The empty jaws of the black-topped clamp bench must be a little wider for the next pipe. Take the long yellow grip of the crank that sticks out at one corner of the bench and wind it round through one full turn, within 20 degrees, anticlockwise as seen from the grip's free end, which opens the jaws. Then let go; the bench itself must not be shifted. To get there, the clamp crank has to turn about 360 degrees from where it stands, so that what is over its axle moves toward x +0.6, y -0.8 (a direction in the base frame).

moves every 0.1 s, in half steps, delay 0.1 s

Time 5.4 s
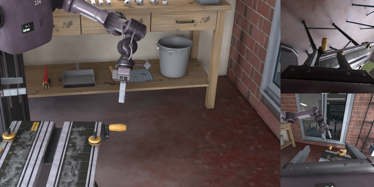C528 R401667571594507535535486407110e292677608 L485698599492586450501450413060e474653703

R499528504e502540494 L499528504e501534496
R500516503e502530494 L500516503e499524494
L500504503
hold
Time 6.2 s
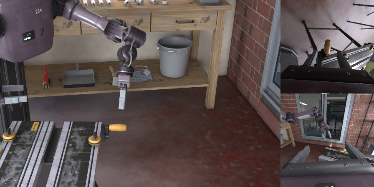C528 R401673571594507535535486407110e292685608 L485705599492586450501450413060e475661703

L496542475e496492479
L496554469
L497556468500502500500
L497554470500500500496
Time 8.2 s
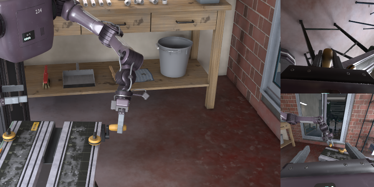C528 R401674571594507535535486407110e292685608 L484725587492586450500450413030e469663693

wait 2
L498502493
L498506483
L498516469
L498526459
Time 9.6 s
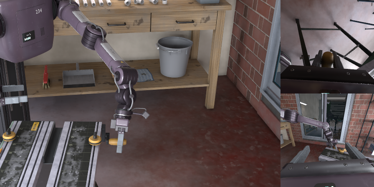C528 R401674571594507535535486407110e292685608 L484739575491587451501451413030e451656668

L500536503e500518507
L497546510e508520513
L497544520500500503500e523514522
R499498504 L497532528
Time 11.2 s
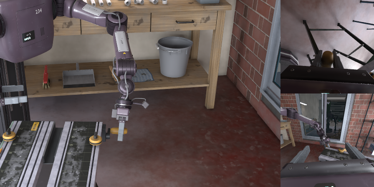C528 R401674571594507535535487407110e292685608 L484737595491587451500451413030e476649699

L504452501
L503450492
R496498505 L503458482
L505466474
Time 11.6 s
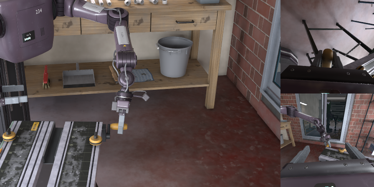C528 R401674571594507535535486407110e292685608 L484729594491587451500451413030e477645699

L506476469
R500500500 L506486469
L502496477
L501498486
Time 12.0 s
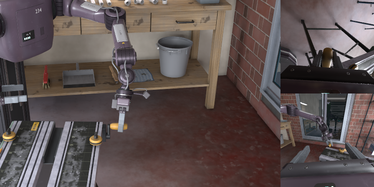C528 R401673572594507535535486407110e292685608 L485725589491587452500452412030e474644693

hold
L502498501
hold
L500498500498500499514
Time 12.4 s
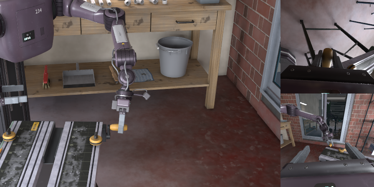C528 R401674571594507535535486407110e292685608 L485725587491587451500451413029e474644692

hold
hold
hold
hold
hold
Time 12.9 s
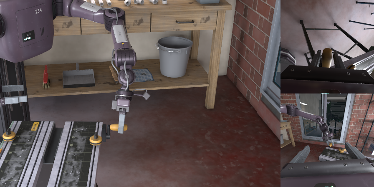C528 R401674571594507535535486407110e292685608 L485725587492587451500451413043e474644692

L500498503499500502509
L500488510
L503470520500500500509
L504448531
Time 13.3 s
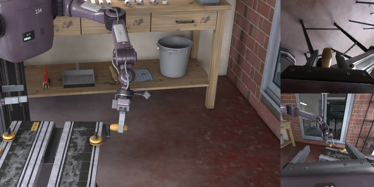C528 R401674571594507535535486407110e292685608 L485723588491587451500450413059e474644693

L507432540498500499504
L506430545
L506432542
L505442534
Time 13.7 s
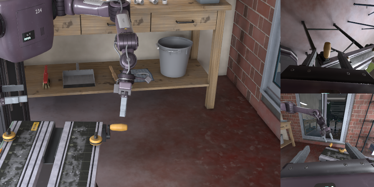C528 R401674572594507535535486407110e292685608 L487709596492586450500450413066e479637703

L504456525
L501474516
hold
hold
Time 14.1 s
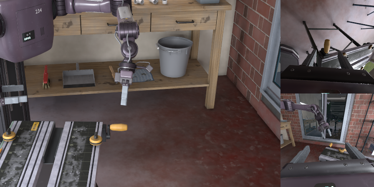C528 R401674571594507535535486407110e292685608 L487701601492586450500450413066e480633709

hold
hold
hold
hold
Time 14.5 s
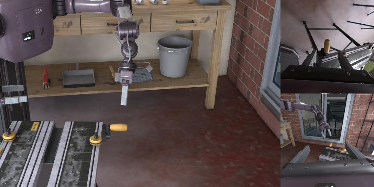C528 R401674571594507535535486407110e292685608 L487701601492586450500450413066e480633709

hold
hold
hold
hold
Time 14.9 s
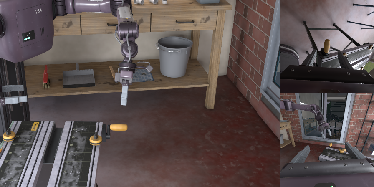C528 R401674571594507535535486407110e292685608 L487701601492586450500450413066e480633709

done
